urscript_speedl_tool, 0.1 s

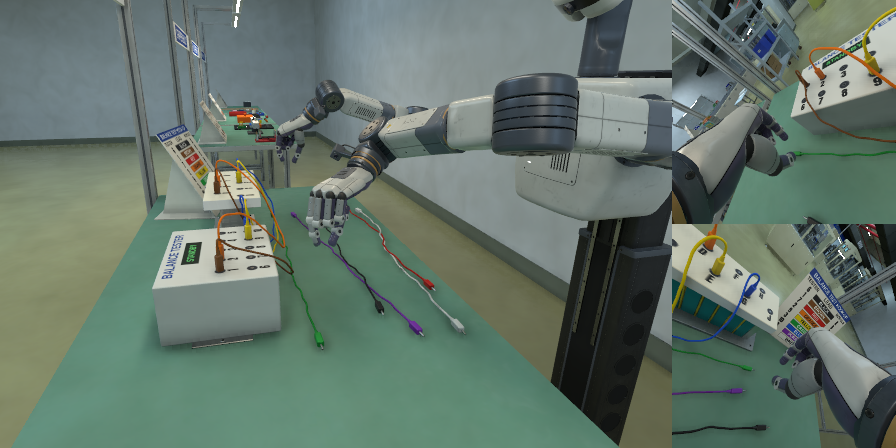R -145 230 1286, -12 98 16, -99 -12 3, 10, tips 15 29 125, 15 65 126, 7 43 74, -10 40 66, -21 39 60. L -20 274 717, -13 96 -26, 71 27 65, 11, tips 15 -28 124, 15 -65 125, 6 -43 74, -10 -40 66, -22 -39 60. Camera 421, 0 33 95, 100 0 0

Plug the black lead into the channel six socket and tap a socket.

speedl(in_tool([-0.125, -0.141, 0.173, -0.05, -0.89, -0.41]), a=5) # right
rq_move(228) # right
set_thumb([0.000, 0.000, 0.000]) # right
set_index([0.000, 0.000, 0.000]) # right
set_middle([0.000, 0.000, 0.000]) # right
set_ring([0.000, 0.000, 0.000]) # right
set_little([0.000, 0.000, 0.000]) # right
speedl(in_tool([-0.057, 0.138, 0.049, 0.02, -0.67, 0.78]), a=5) # left
rq_move(227) # left
set_thumb([0.000, 0.000, 0.000]) # left
set_index([0.000, 0.000, 0.000]) # left
set_middle([0.000, 0.000, 0.000]) # left
set_ring([0.000, 0.000, 0.000]) # left
set_little([0.000, 0.000, 0.000]) # left
